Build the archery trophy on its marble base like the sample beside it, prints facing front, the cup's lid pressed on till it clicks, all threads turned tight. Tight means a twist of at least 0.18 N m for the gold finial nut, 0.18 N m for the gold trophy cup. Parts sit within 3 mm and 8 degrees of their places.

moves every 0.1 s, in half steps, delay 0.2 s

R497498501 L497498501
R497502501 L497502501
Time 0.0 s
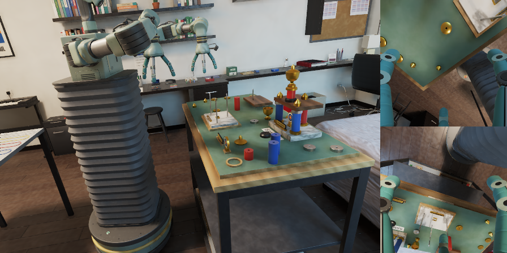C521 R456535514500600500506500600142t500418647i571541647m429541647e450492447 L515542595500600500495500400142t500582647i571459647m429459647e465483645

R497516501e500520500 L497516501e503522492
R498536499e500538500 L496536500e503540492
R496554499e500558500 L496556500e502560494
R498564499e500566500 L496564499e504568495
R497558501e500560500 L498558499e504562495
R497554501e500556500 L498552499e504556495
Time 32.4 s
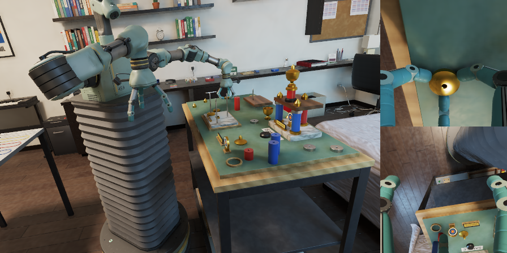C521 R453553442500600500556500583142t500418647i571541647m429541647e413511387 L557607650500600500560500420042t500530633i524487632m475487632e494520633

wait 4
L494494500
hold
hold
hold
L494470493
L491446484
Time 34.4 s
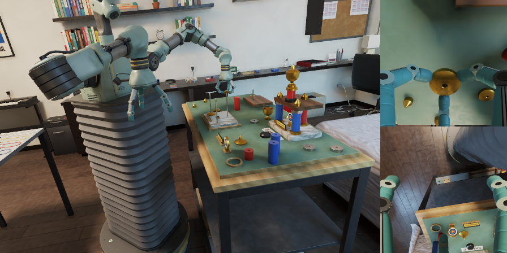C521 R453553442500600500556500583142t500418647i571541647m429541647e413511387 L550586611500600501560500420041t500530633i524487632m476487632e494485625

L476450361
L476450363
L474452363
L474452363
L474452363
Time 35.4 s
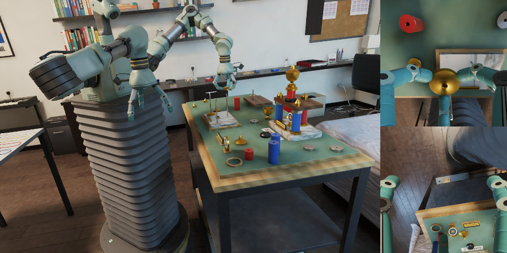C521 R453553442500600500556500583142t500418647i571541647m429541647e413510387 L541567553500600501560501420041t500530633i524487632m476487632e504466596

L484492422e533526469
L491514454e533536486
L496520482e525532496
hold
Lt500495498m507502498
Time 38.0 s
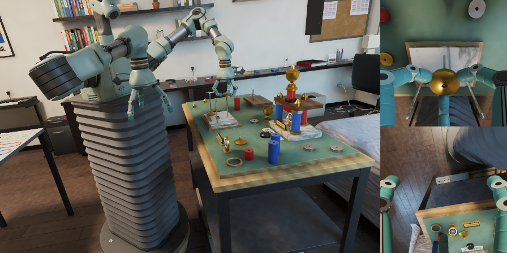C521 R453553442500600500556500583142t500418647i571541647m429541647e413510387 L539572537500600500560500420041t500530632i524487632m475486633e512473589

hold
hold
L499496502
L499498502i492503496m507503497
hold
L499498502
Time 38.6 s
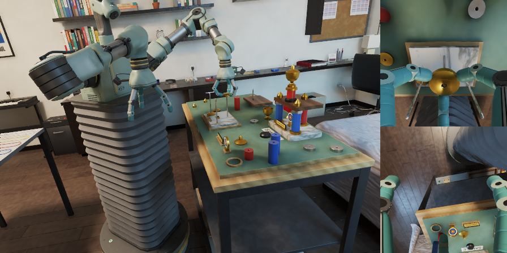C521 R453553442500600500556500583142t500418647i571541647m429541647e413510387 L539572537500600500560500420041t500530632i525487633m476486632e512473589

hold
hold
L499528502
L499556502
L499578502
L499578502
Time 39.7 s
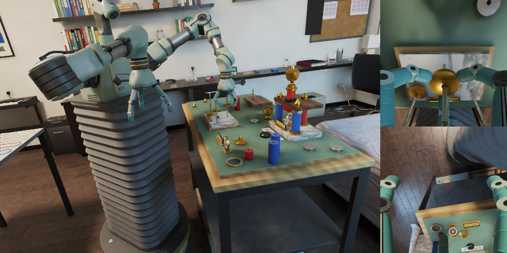C521 R453553442500600500556500583142t500418647i571541647m429541647e413510387 L539588537500600500560500420041t500530632i524487632m476486632e518482585

hold
hold
hold
L499500502t500498499i496502499m504502499
Lt500499500i499500500m501500500
Lt500502500i501499500m499499500
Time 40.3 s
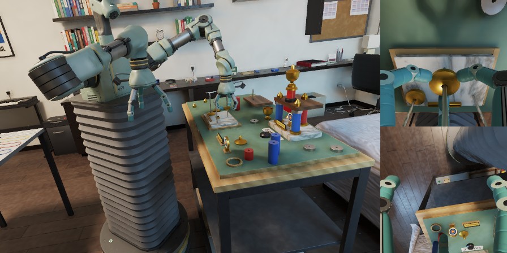C521 R453553442500600500556500583142t500418647i571541647m429541647e413510387 L539591537500600500560500420041t500530632i524487632m476486632e519483584

L497494501t500503500i503499500m498499500
L497478501t500504502i504498501m497498501
L497456501t500505505i507496507m494496507
L496424499t500512513i510494512m490493513
L496400499t500511512i510494512m490494512
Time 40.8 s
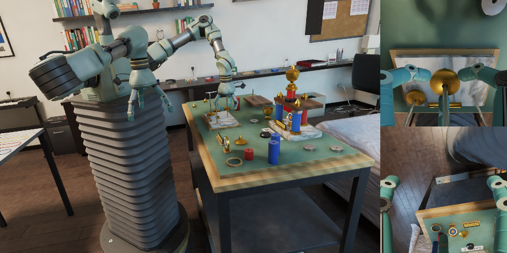C521 R453553442500600500556500583142t500418647i571541647m429541647e413510387 L539589537500600500560500420048t500533633i527485633m472485633e518482585

L496380499i508495508m493496508
L496374500m497498503
L496384500
L497402501
L498438499t500501500e483480506
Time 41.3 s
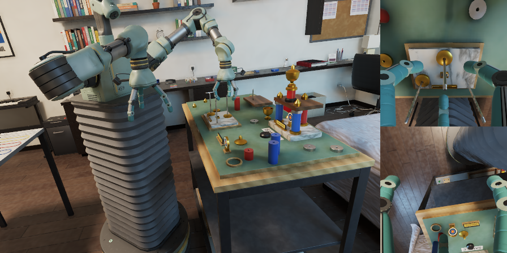C521 R453553442500600500556500583142t500418647i571541647m429541647e413510387 L539568537500600500560500420075t500545647i540477647m461477647e509470590

L498468499
hold
hold
hold
hold
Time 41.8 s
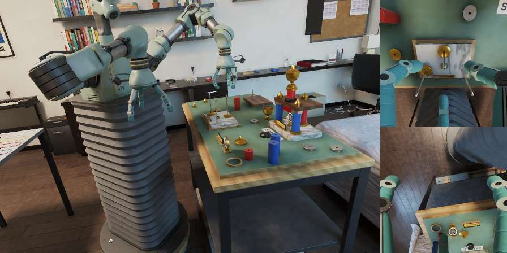C521 R453553442500600500556500583142t500418647i571541647m429541647e413511387 L539558537500600500560500420076t500545647i540477647m460477647e507467592

B502497498
B507489491
B514477482
B521465472
B527454464
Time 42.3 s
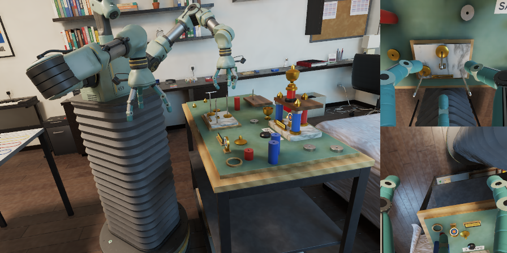C521 R451553438500600499558501582142t500418647i571541647m429541647e410511382 L540558531500600499558499418076t500545647i540477647m460477647e508467584

B532447458
B534443456
B534443456
B531446458
B528452462
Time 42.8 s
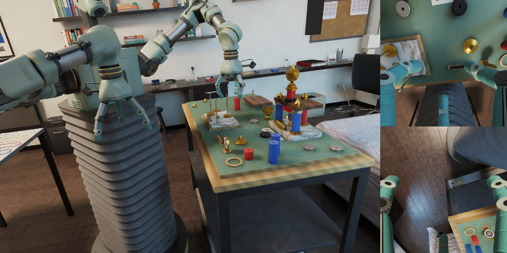C521 R436554399500600501569500573142t500418647i571541647m429541647e387511352 L537558479500600501546501411076t500546647i540477647m460477647e513467538

B523461469
B517472478
B509485488
hold
hold
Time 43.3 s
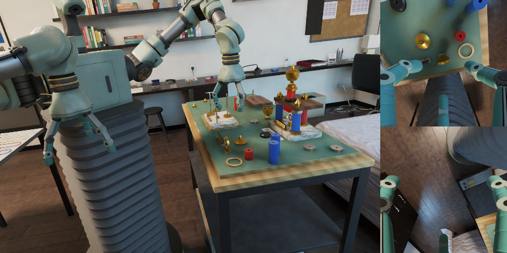C521 R422554375500600501575499566142t500418647i571541647m429541647e370510333 L530558445501600501537501407076t500546647i540477647m460477647e513467508

hold
hold
hold
hold
hold
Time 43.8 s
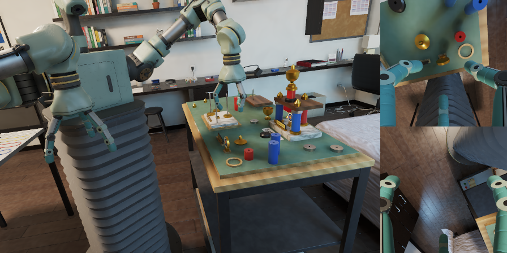C521 R423553377500600500575500566142t500418647i571541647m429541647e370511334 L531558447500600500537500407076t500546647i540477647m460477647e513467507

hold
hold
L498498529
L497498554
L497498590
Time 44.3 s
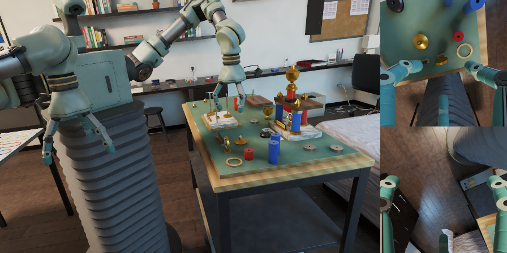C521 R423553377500600500575500566142t500418647i571541647m429541647e370511333 L530558447500600500537500407076t500546647i540477647m460477647e513467508

L498498616
R497498501 L497498635
L496498644
L495500645
L495500645
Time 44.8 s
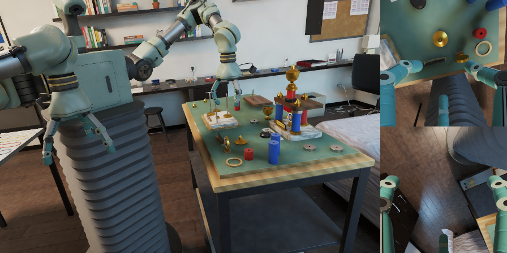C521 R423553376500600500575500566142t500418647i571541647m429541647e370511333 L531558470500600499537499407076t500546647i540477647m460477647e507471531

L495500645
L495498645
L495498647
L497498648
L497498648
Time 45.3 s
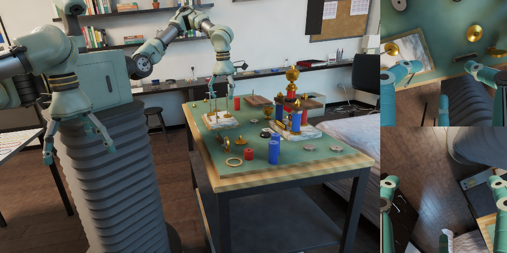C521 R423553376500600500575500566142t500418647i571541647m429541647e370511333 L530559500500600499537499407076t500546647i540477647m460477647e492473554

L497498648
L497498648
L495498647
L495498645
L496502644
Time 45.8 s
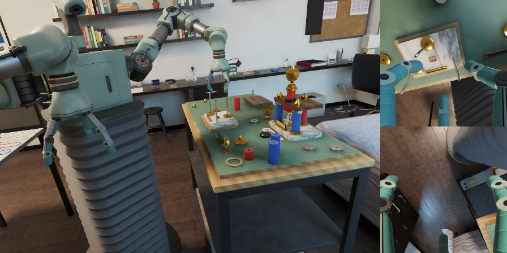C521 R423553376500600500575500566142t500418647i571541647m429541647e370511333 L530560531500600499537499407076t500546647i540477647m460477647e475471564

L498518640
L496540633
L497568618
L495590605
L497604595
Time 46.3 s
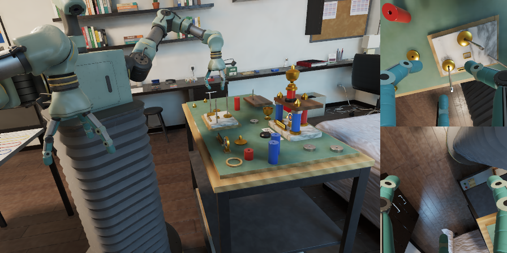C521 R423553376500600500575500566142t500418647i571541647m429541647e370511333 L530565560500600499537499407076t500546647i540477647m460477647e467475570

L497608589
L496600581
L496588573
L496570558
L497552544
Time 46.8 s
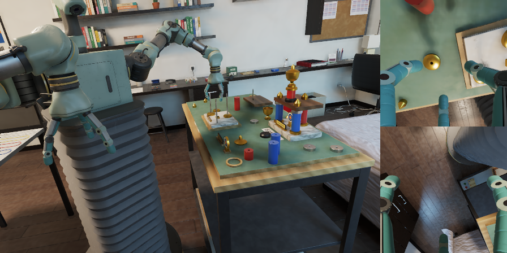C521 R423553376500600500575500566142t500418647i571541647m429541647e370511333 L530587578500600499537499407076t500546647i540477647m460477647e471489575

L497530526
hold
hold
L498498499
hold
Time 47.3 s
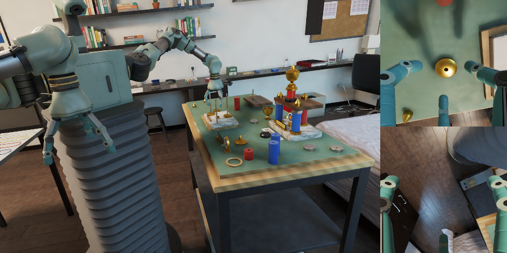C521 R423553376500600500575500566142t500418647i571541647m429541647e370511333 L530595584500600500537500407076t500546647i540477647m460477647e473494576

hold
hold
L496510499t500496497i496502498m504502497
L494524498t500495496i496502497m504503496e508520503
L495540496t500495495i496502496m504503495e511530504
L497546497t500495494i496503494m504503494
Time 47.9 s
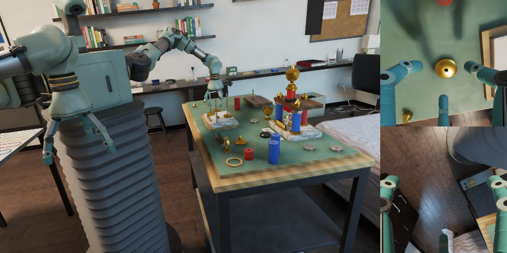C521 R423553376500600500575500566142t500418647i571541647m429541647e370511333 L530596584500600500537500407069t500542644i537479645m464479645e474495577

L496542499t500496497i498501498m501501499
L496536499t500496499i495503499m505502499
L496524499t500500499i498501498m501500498
L497516501t500500501i498501499m502501499
Lt500498500i495503498m504503498
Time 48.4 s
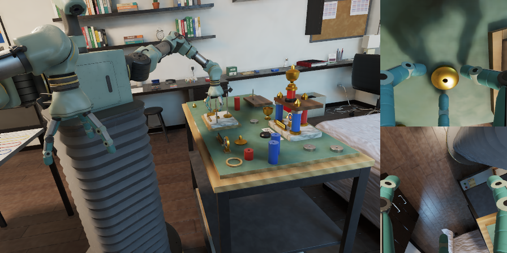C521 R423553376500600500575500566142t500418647i571541647m429541647e370511333 L530605583500600500537500407057t500536640i532482641m469482641e476500577

Lt500494499i491505497m508505497
Lm508505497
Lt500494498i494503497m506503497
Lt500505500i507496501m493496501
Li509495501m491495501
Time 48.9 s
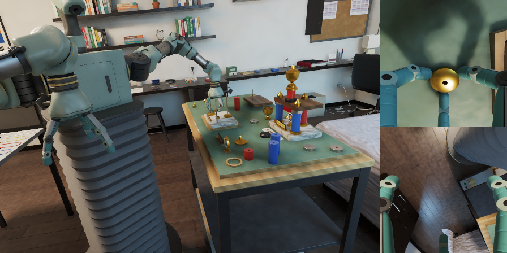C521 R423554376500600500575500566142t500418647i571541647m429541647e370511333 L530606583501600499537499407043t500532638i524486637m475486637e476501577

L496502500t500502500i504498500m496498500
L496508499t500496498i497502497m504502497
L498510499t500492496i491505495m509505495
Li492505495m509505495
Lt500496498
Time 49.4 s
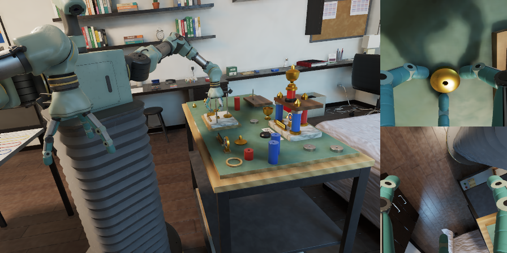C521 R423553376500600500575500566142t500418647i571541647m429541647e370511333 L530607583500600500537499407045t500531635i526485635m474485635e477502577

Lt500495496i494504495m506504495
hold
Lm506503496
hold
hold
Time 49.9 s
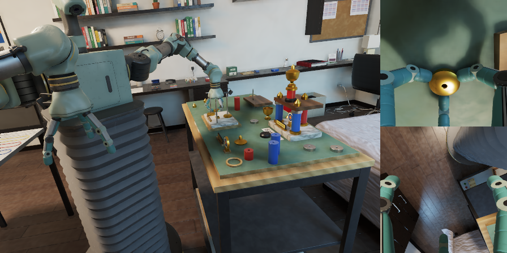C521 R423553377500600500575500566142t500418647i571541647m429541647e370511333 L530608583500600500537500407041t500530632i524486632m476487632e477502577

L496472499
L496446492
L493412472
L491396450
L490384430e469422486
L489380419e468424484
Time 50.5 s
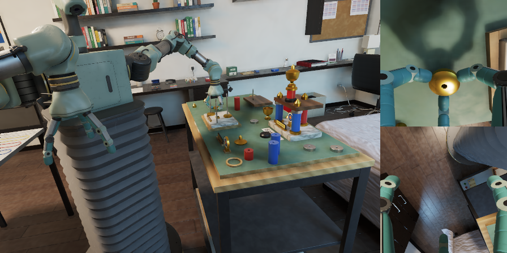C521 R423553377500600500575500566142t500418647i571541647m429541647e370511333 L530599581500600500537500407041t500530632i524486632m476486632e474494576

L489380413
L488384410
L487396402
L485410390
L484434377
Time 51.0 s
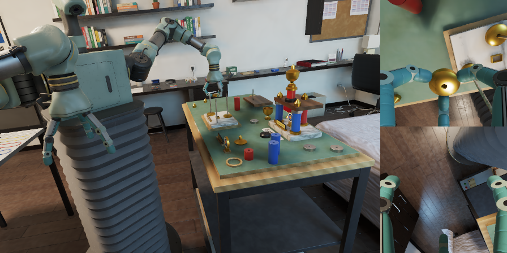C521 R423553376500600500575500566142t500418647i571541647m429541647e370511333 L528575564501600500537500407041t500530632i524486632m476486632e467478572

L481454367
L481474361e534484476
L482482359
L483490368
L485496386
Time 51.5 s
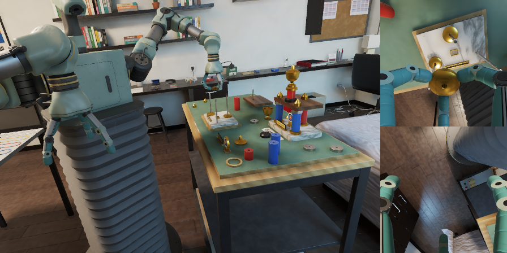C521 R423553376500600500575500566142t500418647i571541647m429541647e370510333 L525563537500600501537501407041t500530632i524486632m476486632e471471566

L487512419
L492524452
L494524481
hold
hold
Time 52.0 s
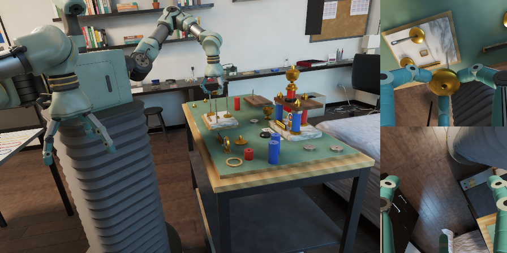C521 R423554376500600500575500566142t500418647i571541647m429541647e370511333 L523565518500600501537501407041t500530632i524486632m476486632e480472562

hold
hold
L498498499
L498502499
L498504499
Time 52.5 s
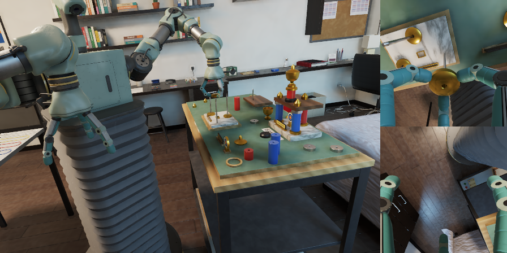C521 R423553376500600500575500566142t500418647i571541647m429541647e370511333 L522567518500600500537500407041t500530632i524486632m476486632e480473562

L498506499
L498506499
L498506499
L498508499
L496508499
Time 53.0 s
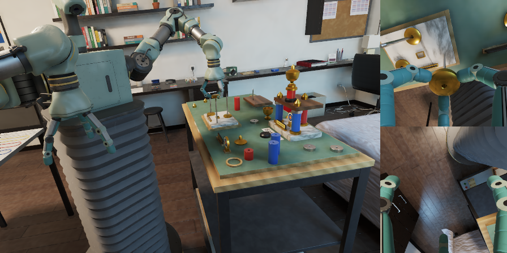C521 R423553376500600500575500566142t500418647i571541647m429541647e370511333 L523568517500600500537500407041t500530632i524486632m476486632e481473562

L496508499
L496508500
L497510501t500495499m504503498
L497496501
hold
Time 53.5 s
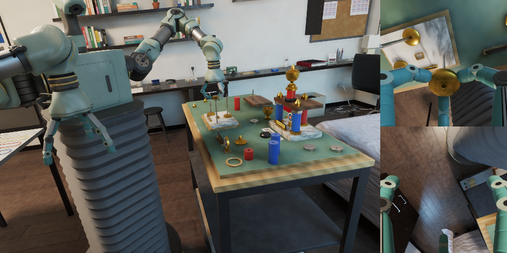C521 R423553376500600500575500566142t500418647i571541647m429541647e370511333 L523570517500600500537500407041t500530631i525486631m477486631e482474562

hold
hold
hold
hold
hold
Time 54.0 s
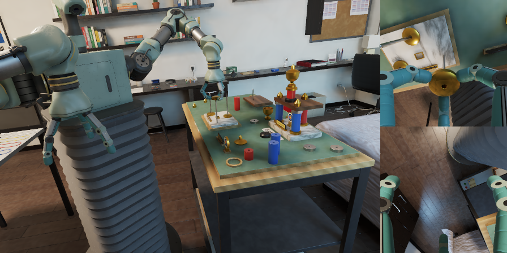C521 R423553376500600500575500566142t500418647i571541647m429541647e370511333 L522570517500600500537500407041t500529632i524486632m475486631e482474562

L497500501
L496504500
L496506500
L497508501
L499508502
